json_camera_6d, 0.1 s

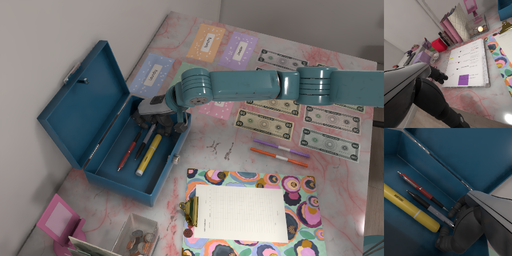R -104 8 1004, -7 64 77, -92 -34 20, 14, tips 18 26 106, 18 67 107, 6 44 71. L 318 286 619, -4 59 80, 90 -33 28, 96, tips 15 12 123, 21 -106 124, 4 -106 125. Camera 815, 4 -59 -80
{"right": {"position": [-0.104, 0.008, 1.004], "rotation": [-0.386, 0.694, -0.607, -0.920, -0.337, 0.200], "gripper": 0.014, "thumb": [0.018, 0.026, 0.106], "index": [0.018, 0.067, 0.107], "middle": [0.006, 0.044, 0.071]}, "left": {"position": [0.318, 0.286, 0.619], "rotation": [-0.435, -0.734, 0.522, 0.900, -0.330, 0.285], "gripper": 0.096, "thumb": [0.015, 0.012, 0.123], "index": [0.021, -0.106, 0.124], "middle": [0.004, -0.106, 0.125]}}

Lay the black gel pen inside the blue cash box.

{"right": {"position": [-0.103, 0.008, 1.004], "rotation": [-0.386, 0.694, -0.607, -0.920, -0.337, 0.199], "gripper": 0.013, "thumb": [0.018, 0.027, 0.106], "index": [0.018, 0.066, 0.108], "middle": [0.006, 0.043, 0.074]}, "left": {"position": [0.318, 0.286, 0.618], "rotation": [-0.435, -0.734, 0.522, 0.900, -0.330, 0.285], "gripper": 0.096, "thumb": [0.015, 0.012, 0.123], "index": [0.021, -0.106, 0.124], "middle": [0.004, -0.106, 0.125]}}
